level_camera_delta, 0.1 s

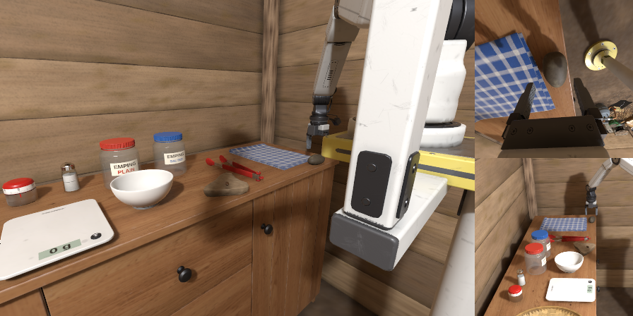R 307 219 874, 0 100 0, 56 0 -83, 63. Camera 287, 0 29 96, 100 1 0

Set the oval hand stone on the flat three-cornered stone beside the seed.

R501518499
